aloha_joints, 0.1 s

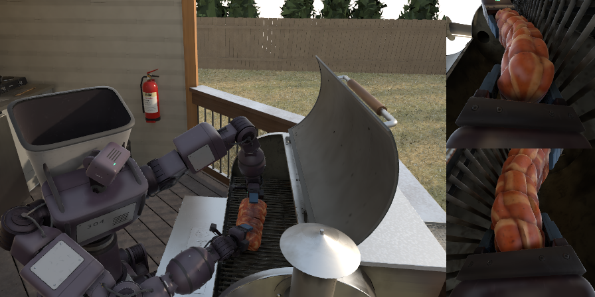R joints 93 -6 -68 70 -96 28 -120, 457 443 876, -25 91 -34, -8 33 94, 67. L joints -10 120 -63 99 59 97 96, 332 607 873, 71 -67 -23, -17 16 -97, 66. Torso joints 119. Camera 1159 -253 1728, -70 57 -43, 63 77 1
[-0.175, 2.093, -1.102, 1.736, 1.026, 1.698, 1.677, 0.70, 1.622, -0.113, -1.181, 1.223, -1.667, 0.497, -2.101, 0.72, 0.119]

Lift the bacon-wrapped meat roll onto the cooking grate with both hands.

[-0.175, 2.099, -1.103, 1.742, 1.028, 1.698, 1.676, 1.00, 1.622, -0.114, -1.185, 1.226, -1.673, 0.494, -2.094, 0.85, 0.119]
